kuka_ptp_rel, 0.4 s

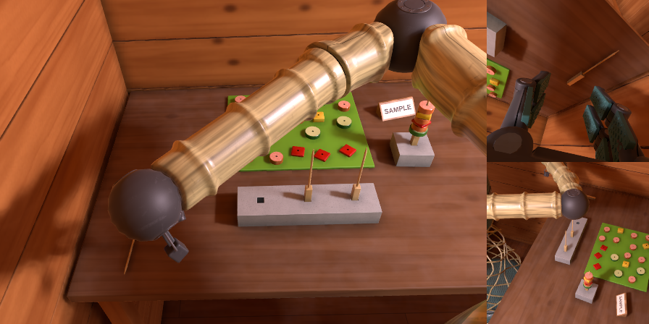R joints 93 8 84 118 57 97 111, 593 203 152, 58 -1 -81, 1 100 0, 60. Torso joints 657. Base. Camera 127 192 725, 66 -23 -72, -36 -93 -4

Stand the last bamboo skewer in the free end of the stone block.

PTP_REL {A1 1.57, A2 -5.09, A3 -4.55, A4 -7.88, A5 -2.51, A6 2.13, A7 7.21}
SET_base({forward -0.3, left 0.0, turn_left -0.02})
